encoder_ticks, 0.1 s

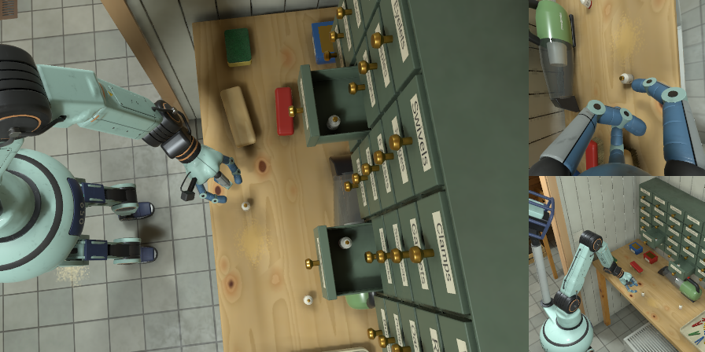R joints -16 30 127 -101 41 -25, 488 -20 83, 51 -51 -70, -50 49 -72, 46, tips 0 29 102, 28 16 147, -28 16 147. Torso joints 305. Camera 544 -197 1128, 2 19 -98, 99 -12 0
1868,2390,3489,896,2514,1761,46,0,29,102,28,16,147,-28,16,147,305

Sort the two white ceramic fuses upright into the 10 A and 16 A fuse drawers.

1880,2402,3482,879,2510,1770,46,0,29,102,28,16,147,-28,16,147,305
